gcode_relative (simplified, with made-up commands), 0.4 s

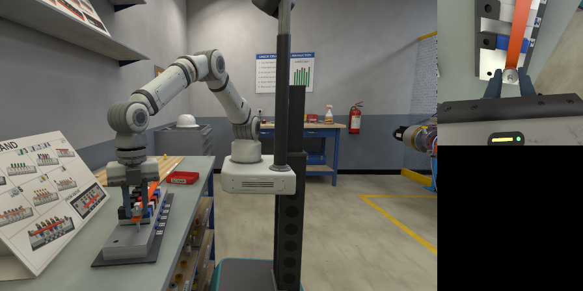R 339 600 99, 0 0 -100, -90 -43 0, 27. Base. Camera 89 1102 347, 9 -98 -18, -100 -9 -2

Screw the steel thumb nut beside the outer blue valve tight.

G91 G1 X0.0 Y0.0 Z0.0 A0.0 B0.0 C-10.4 S14.6
